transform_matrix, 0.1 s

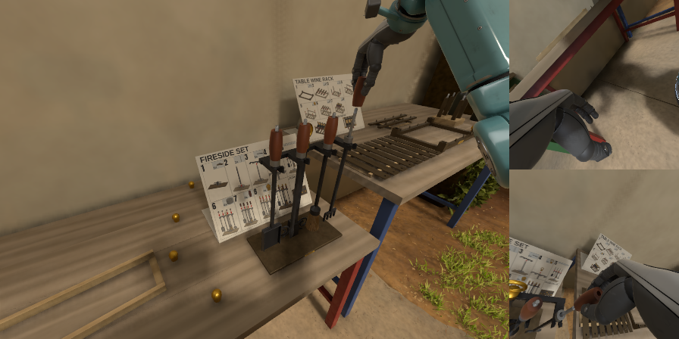R 683 -409 1112, 6 -1 -100, 96 -28 6, 20, tips 15 29 124, 21 65 125, 4 62 125. L 95 419 483, 0 0 -100, -100 0 0, 49, tips 15 -15 124, 21 -79 126, 4 -79 125. Base. Head -15 31. Camera 243 -24 1198, 83 -23 -51, -26 -96 0
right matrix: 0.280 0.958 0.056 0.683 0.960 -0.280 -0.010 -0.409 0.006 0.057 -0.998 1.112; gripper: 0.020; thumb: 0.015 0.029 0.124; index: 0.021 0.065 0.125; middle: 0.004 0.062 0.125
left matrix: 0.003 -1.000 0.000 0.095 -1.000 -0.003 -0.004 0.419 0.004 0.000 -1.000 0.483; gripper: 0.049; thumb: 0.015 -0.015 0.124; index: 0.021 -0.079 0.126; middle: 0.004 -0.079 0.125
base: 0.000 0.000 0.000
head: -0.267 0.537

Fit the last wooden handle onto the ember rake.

right matrix: 0.279 0.959 0.059 0.682 0.960 -0.279 -0.004 -0.408 0.013 0.058 -0.998 1.104; gripper: 0.006; thumb: 0.017 0.046 0.119; index: 0.020 0.052 0.122; middle: 0.005 0.056 0.123
left matrix: 0.003 -1.000 0.000 0.095 -1.000 -0.003 -0.004 0.420 0.004 0.000 -1.000 0.483; thumb: 0.015 -0.014 0.124
